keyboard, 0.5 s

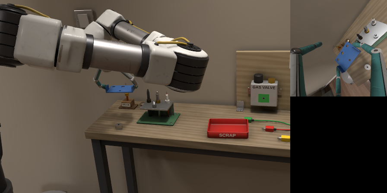R -132 437 1295, 15 69 71, -14 73 -67, 117, tips 0 -71 199, 55 29 200, -54 29 200. Base. Camera 597, -4 37 93, 100 10 0

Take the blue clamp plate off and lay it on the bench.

> a10 f92 w2 x15
